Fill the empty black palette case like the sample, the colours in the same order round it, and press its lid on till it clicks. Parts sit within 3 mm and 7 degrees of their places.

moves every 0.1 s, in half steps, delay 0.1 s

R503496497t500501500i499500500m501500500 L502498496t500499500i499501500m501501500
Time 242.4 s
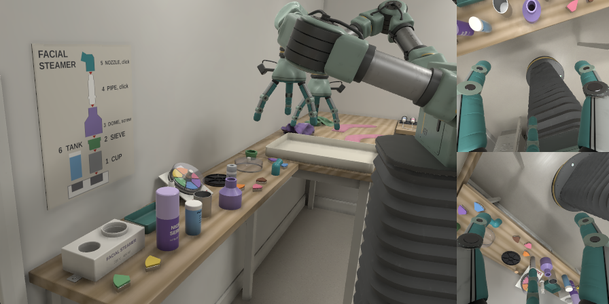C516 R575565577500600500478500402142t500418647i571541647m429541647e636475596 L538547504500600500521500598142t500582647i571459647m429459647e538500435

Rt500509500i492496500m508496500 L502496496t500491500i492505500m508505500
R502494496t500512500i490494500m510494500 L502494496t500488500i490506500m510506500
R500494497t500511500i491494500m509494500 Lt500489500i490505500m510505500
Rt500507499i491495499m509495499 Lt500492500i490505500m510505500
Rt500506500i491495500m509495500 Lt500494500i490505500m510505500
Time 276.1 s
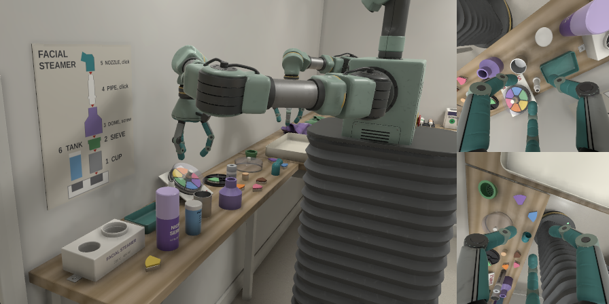C516 R562576636500600500578500437062t500461646i534519646m466519646e627522663 L472575502500600501453501412058t500537647i532481646m468481647e498523436

L469498363
L468498364498502501500
L469496366
L469500366498502501500
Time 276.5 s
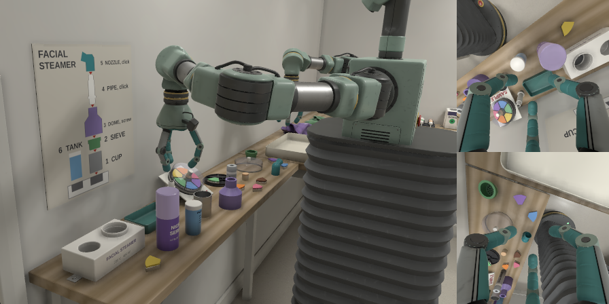C516 R562576636500600500578500437062t500461646i534519646m466519646e626522663 L466575476500600501452500412058t500537647i532481646m468481647e508524420

L469508366
L469524369500502500500
L473554383
L479584404498502501500
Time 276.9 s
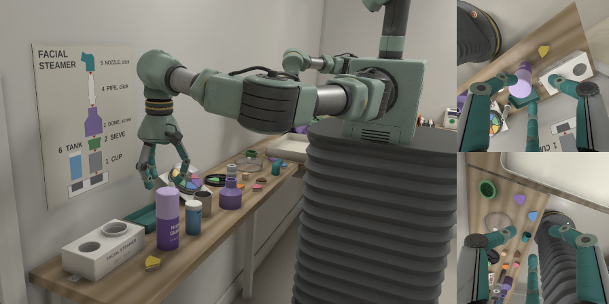C516 R562576636500600500578500437062t500461646i534519646m466519646e626522663 L461578455500600501451501413058t500537647i532481646m468481647e515525412

L488606438
L494614467498502501500
L498618488
L502614499
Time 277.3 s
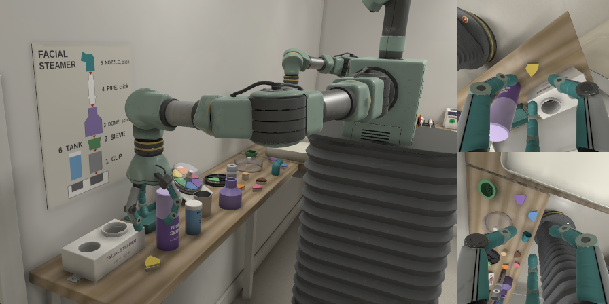C516 R561576636500600500578500437062t500461646i534519646m466519646e626522663 L458601444500600500450500413058t500537647i532481646m468481647e518531409

L503594500
L503568500
L503538500
hold
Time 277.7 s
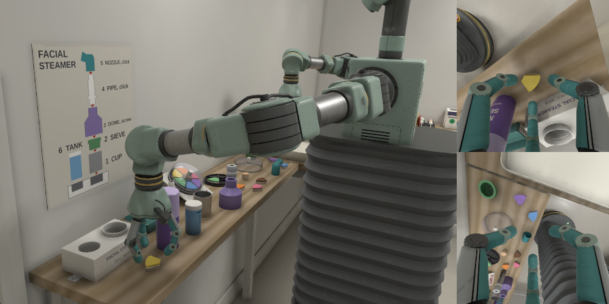C516 R561576636500600500578500437062t500461646i534519646m466519646e626522663 L458615444500600500450500413058t500537647i532481646m468481647e517534410

L503500500
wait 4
L504496502
L505496503
hold
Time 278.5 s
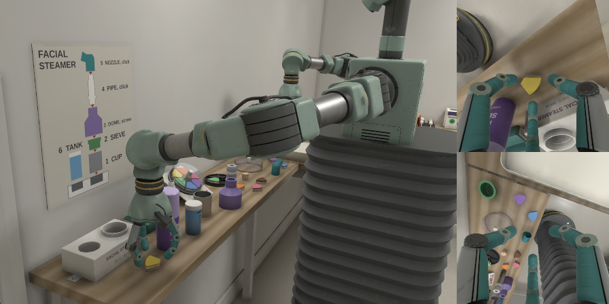C516 R561576636500600500578500437062t500461646i534519646m466519646e626522663 L458616444500600500450500413058t500537647i532481646m468481647e517535410

hold
hold
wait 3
L500512503t500495499i496502500m505503499
L501524504500498500500t500495499
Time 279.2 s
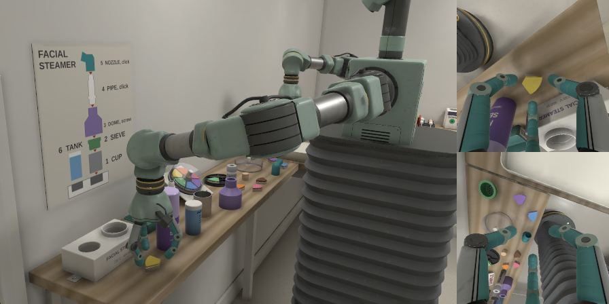C516 R561576636500600500578500437062t500461646i534519646m466519646e626522663 L458616444500600500450500413058t500537647i532481646m468481647e517535410

L501528504t500495500i496502500m505503500
L501520502t500496500i496502500m504503500
L501510502t500496500i496502500m504503500
L503502500t500496500i496503500m504503500
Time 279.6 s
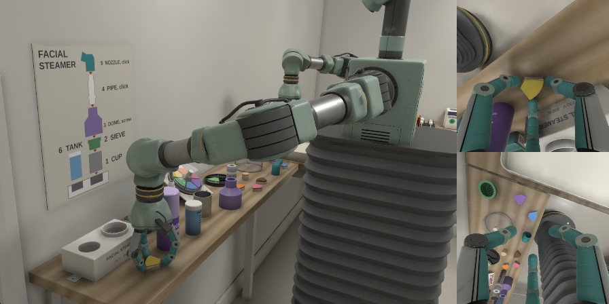C516 R561576636500600500578500437062t500461646i534519646m466519646e626522663 L458621445500600500451500413044t500530646i526484646m475486647e516537412

Lt500496500i496503500m504502500
Lt500496500i496503500m504502500
Lt500499500i499501499m502501499
Lt500497499i494503498m506503498
Lt500496498i493504497m507503497
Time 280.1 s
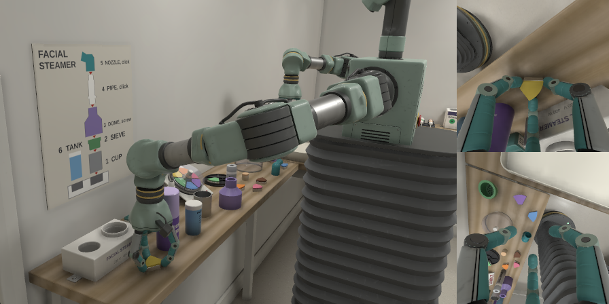C516 R561576636500600500578500437062t500461646i534519646m466519646e626522663 L458621445500600500451500413039t500527647i525486647m477487647e516537412

Lt500495498m507503497
Li493504498m506503498
hold
hold
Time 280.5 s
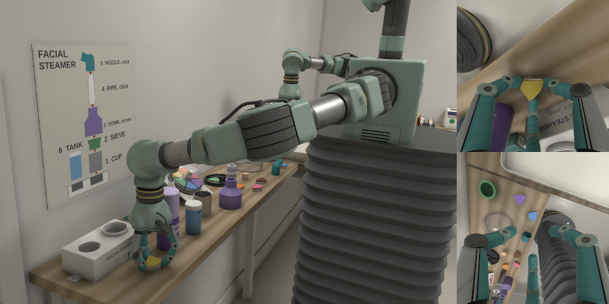C516 R561576636500600500578500437062t500461646i534519646m466519646e626522663 L458621445500600500451500413037t500526646i525486647m478488646e516537412

L503486500m506502498
L503470500
L503436500
L503406500
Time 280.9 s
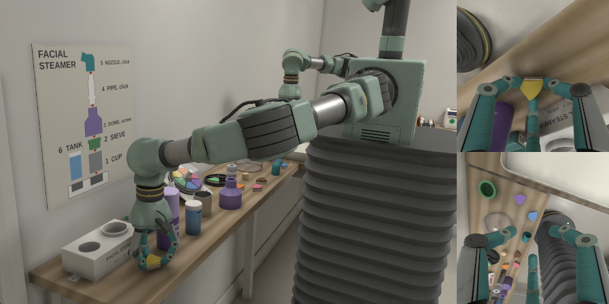C516 R561576636500600500578500437062t500461646i534519646m466519646e626522663 L458619445500600500451500413037t500526646i525486647m478488646e516536411

L503382500
L503372503e505464491
L504368512m506501498e499466498
L507370528e490468510
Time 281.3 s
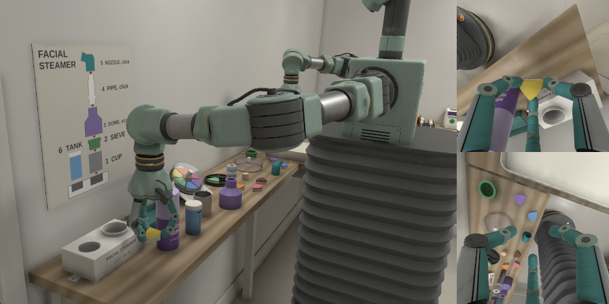C516 R562575636500600500578500437062t500461646i534519646m466519646e626522663 L458597445500600500451500413037t500526646i525486647m478488646e519529408

L513382561e476472524
L520398595e463472537
L527430622e452476552
L529462635500498500500
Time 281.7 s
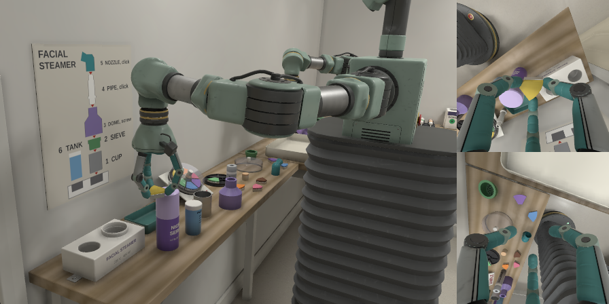C516 R561576636500600500578500437062t500461646i534519646m466519646e626522663 L460577457500600500451500413037t500526646i525486647m478488646e513524413

L530486640
L532494641
L532498641502498499500
L530498643
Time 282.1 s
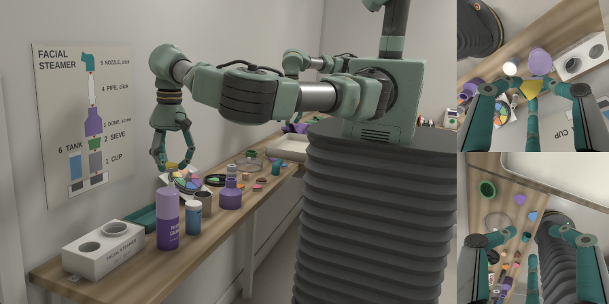C516 R561576636500600500578500437062t500461646i534519646m466519646e626522663 L465574480499600500452499412037t500526646i525486647m478488646e506523423

L529498641
L529498641500498500500
L530498640
L532498641
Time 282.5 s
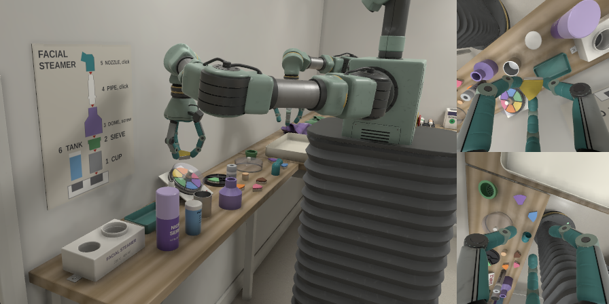C516 R561576636500600500578500437062t500461646i534519646m466519646e626522663 L470574506500600500453500412037t500526646i525486647m478488646e495523441

L530496640t500497499i492504497m506500499
L530498640501498502500
L530504640
L530516640
